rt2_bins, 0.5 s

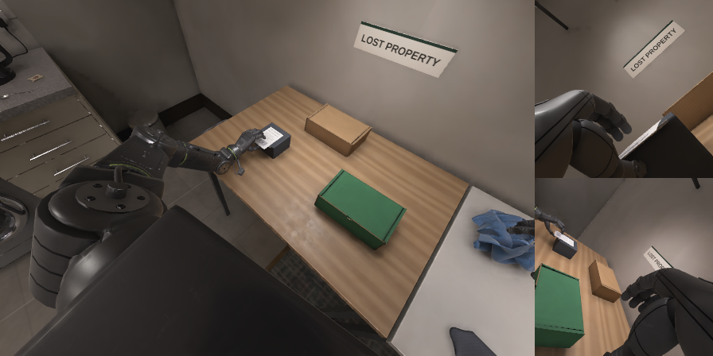R 450 -288 312, 24 29 -93, 59 71 38, 68, tips 12 -1 105, 18 80 105, 3 79 105, -11 80 102, -23 81 89. L 586 401 80, 80 -17 -57, -56 12 -82, 32, tips 12 -17 105, 18 -61 105, 3 -61 105, -11 -62 102, -23 -64 92. Base. Head 35 55. Camera 113 40 679, 47 32 -82, 57 -82 0

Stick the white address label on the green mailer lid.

0 128 128 128 128 128 128 42 128 128 128 128 128 128 128 128 128 128 128 128 128 128 128 128 128 128 128 128 128 205 128 121 128 128 135 128 128 135 128 128 135 128 128 135 128 128 128 128 128 128
